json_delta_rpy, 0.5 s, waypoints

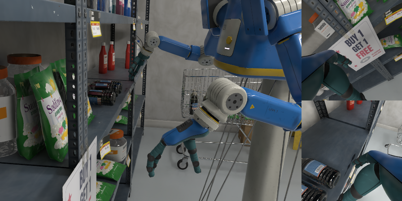R 460 -482 116, 54 29 -79, -11 -91 -41, 96, tips 15 -12 123, 21 106 124, 4 106 125. L 396 432 38, 0 0 -100, -100 0 0, 96, tips 15 12 123, 21 -106 124, 4 -106 125. Base. Camera 550 1051 384, -13 -96 -26, -99 12 5

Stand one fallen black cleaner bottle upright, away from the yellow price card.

{"right": {"position": {"x": 89.5, "y": -16.0, "z": -5.6}, "rotation": {"roll": -0.3, "pitch": -0.1, "yaw": -0.9}, "grip": 0.91, "thumb": {"thumb_x": 0.1, "thumb_y": 8.6, "thumb_z": 2.0}, "index": {"index_x": -0.1, "index_y": -10.1, "index_z": 1.2}, "middle": {"middle_x": 0.0, "middle_y": -7.6, "middle_z": -0.1}}, "left": {"position": {"x": 0.0, "y": 0.0, "z": -0.1}}, "base": {"forward": 0.0, "left": 0.2, "turn_left": 0.0}}
